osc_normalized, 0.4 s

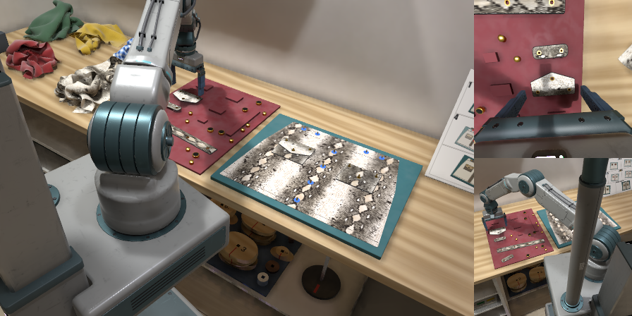R 546 454 57, 0 0 -100, -17 98 0, 110. Base. Camera -211 -485 712, 58 53 -62, 70 -72 4

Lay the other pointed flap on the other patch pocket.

[-0.003, 0.001, -0.150, 0.000, 0.000, 0.000, -1.00, 0.000, 0.000, 0.000]
